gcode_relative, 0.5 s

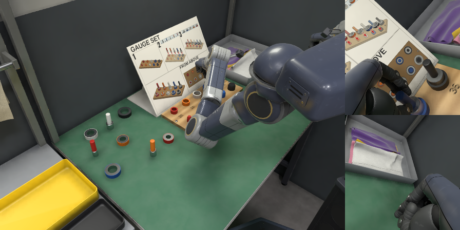R 450 -299 1032, 9 0 -100, 100 -4 9, 0, tips 21 44 80, 17 48 124, 6 43 74, -10 40 66, -22 39 60. L 617 80 921, 15 -11 -98, -99 5 -15, 9, tips 14 -34 124, 24 -58 125, 7 -58 125, -10 -42 56, -22 -42 51. Base. Camera -311 602 1602, 71 -27 -65, -36 -93 0

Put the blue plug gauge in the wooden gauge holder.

T2 G91 G1 X0.3 Y0.3 Z-7.5 A0.0 B0.0 C0.0 S0.0
